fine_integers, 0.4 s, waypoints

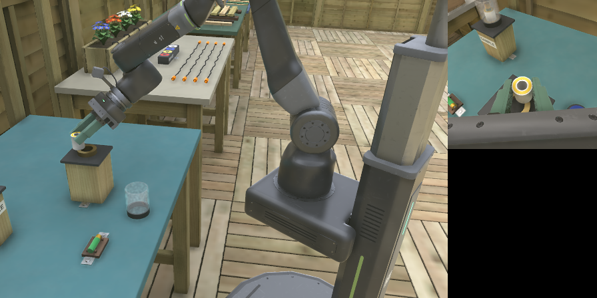R 503 392 171, 25 78 -57, 95 -31 0, 28. Base. Camera -322 853 628, 54 -69 -48, -77 -63 4
50303,39152,17127,-19242,-14003,-10072,2810,0,0,0

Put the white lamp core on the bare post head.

50378,38887,16767,-19299,-14045,-10045,2447,7,0,-1
